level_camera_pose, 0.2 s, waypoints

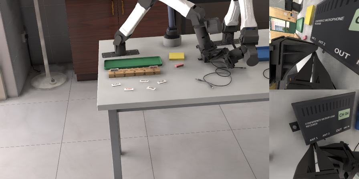R 329 815 1800, 31 95 -2, 95 -31 6, 8. L 341 817 1777, -90 44 6, 44 90 4, 3. Camera 1624, -2 48 88, 100 5 0
R582704700531595498595469506008 L585704694410544506544590504003

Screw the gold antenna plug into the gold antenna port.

R582704700531595498595469506006 L585704694410544506544590504000
